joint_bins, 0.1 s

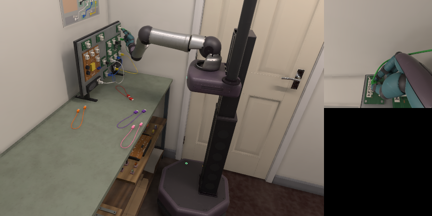R joints 7 88 -46 66 -126 62 -40, 666 -441 1198, 72 -19 67, -2 -97 -25, 0, tips 13 34 125, 17 51 126, 6 45 63, -10 43 56, -22 42 51. Torso joints 867. Base. Camera 120 1258 1667, 11 -84 -53, -98 -17 7

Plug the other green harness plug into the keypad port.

129 131 127 124 129 130 125 0 128 128 128 128 128 128 128 128 128 128 128 128 128 128 128 128 128 128 128
